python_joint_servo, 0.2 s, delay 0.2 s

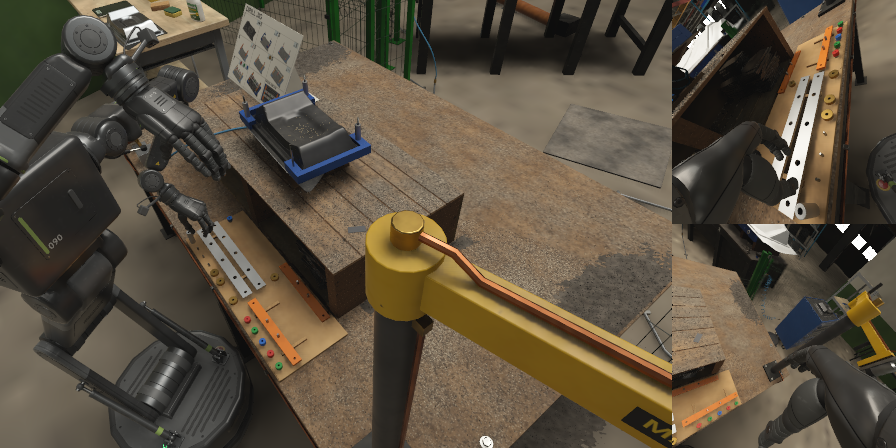R joints 130 2 -80 71 -90 101 -111, 429 71 639, 0 0 -100, 100 0 0, 96, tips 15 -12 123, 21 106 124, 4 106 125, -13 107 122, -28 104 102. L joints 6 88 -103 140 -48 -68 124, 89 328 76, 0 0 -100, -99 -14 0, 32, tips 15 -23 125, 23 -70 126, 7 -70 125, -10 -40 66, -22 -39 60. Torso joints 378. Base. Camera 885 -399 1090, -27 63 -73, 94 33 -5
right.servo_j([2.269, 0.043, -1.395, 1.246, -1.576, 1.758, -1.936])
right.gripper.move(0.096)
right.move_thumb(0.015, -0.012, 0.123)
right.move_index(0.021, 0.106, 0.124)
right.move_middle(0.004, 0.106, 0.125)
right.move_ring(-0.013, 0.107, 0.122)
right.move_little(-0.028, 0.104, 0.102)
left.servo_j([0.109, 1.544, -1.797, 2.443, -0.838, -1.184, 2.167])
left.gripper.move(0.032)
left.move_thumb(0.015, -0.023, 0.125)
left.move_index(0.023, -0.070, 0.126)
left.move_middle(0.007, -0.070, 0.125)
left.move_ring(-0.010, -0.040, 0.066)
left.move_little(-0.022, -0.039, 0.060)
torso.move(0.378)
base.move(0.000, 0.000, 0.000)

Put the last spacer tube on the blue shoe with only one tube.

left.servo_j([-0.016, 1.510, -1.895, 2.386, -1.036, -1.295, 2.288])
left.move_middle(0.006, -0.071, 0.125)
left.move_little(-0.021, -0.039, 0.059)
